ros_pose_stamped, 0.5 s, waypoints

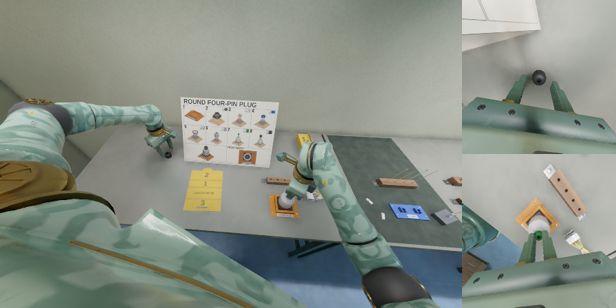R 432 -38 108, 0 1 -100, 99 -11 0, 14. L 403 554 47, -1 0 -100, -100 7 1, 48. Base. Head 28 50. Camera 116 37 621, 56 30 -77, 47 -88 0
right_pose: {position: {x: 0.4320, y: -0.0377, z: 0.1076}, orientation: {x: -0.745, y: -0.667, z: -0.002, w: 0.001}}
right_gripper: {position: 0.0144}
left_pose: {position: {x: 0.4031, y: 0.5536, z: 0.0470}, orientation: {x: 0.683, y: -0.731, z: -0.003, w: 0.003}}
left_gripper: {position: 0.0485}
base: {forward: 0.0000, left: 0.0000, turn_left: 0.000}
head: {pan: 0.494, tilt: 0.879}

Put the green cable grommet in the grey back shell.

right_pose: {position: {x: 0.4326, y: -0.0378, z: 0.0987}, orientation: {x: -0.749, y: -0.663, z: -0.002, w: 0.000}}
right_gripper: {position: 0.0002}
left_pose: {position: {x: 0.4032, y: 0.5544, z: 0.0425}, orientation: {x: 0.679, y: -0.734, z: -0.003, w: 0.002}}
base: {forward: 0.0006, left: -0.0002, turn_left: 0.001}
head: {pan: 0.489, tilt: 0.882}
